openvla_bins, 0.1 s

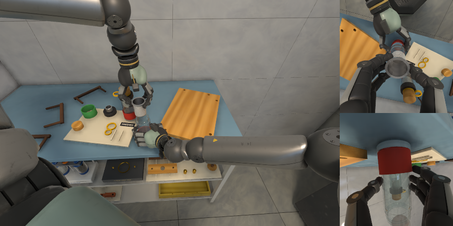R -113 74 667, -56 -20 80, -79 42 -45, 57, tips 0 -39 145, 23 42 146, 0 36 146, -23 34 146. L -116 -43 562, 5 72 69, -97 19 -13, 42, tips 0 33 145, 23 -16 147, 0 -27 146, -23 -14 147. Base. Camera 1384, 0 -73 -68

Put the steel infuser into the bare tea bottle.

128 128 128 128 128 128 85 128 129 128 128 127 128 128 127 128 128 128 128 128 128 128 128 128 128 54 128 128 128 128 128 128 128 128 128 128 128 128 128 128 128
